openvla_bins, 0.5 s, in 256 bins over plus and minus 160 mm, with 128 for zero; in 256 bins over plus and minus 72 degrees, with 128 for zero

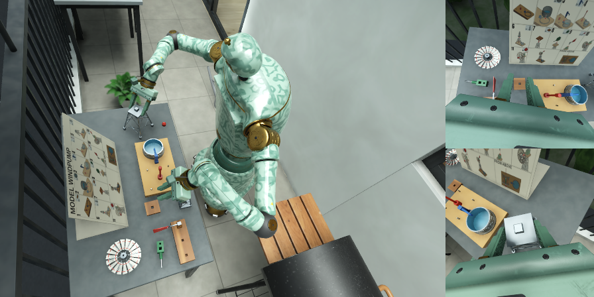R -401 -181 1223, -45 85 29, -87 -49 9, 57. L -220 160 939, -80 39 46, -13 -85 51, 27. Base. Camera 1144, 20 -52 -83

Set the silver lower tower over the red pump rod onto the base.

151 104 57 129 126 123 109 128 128 128 128 128 128 62 128 128 128
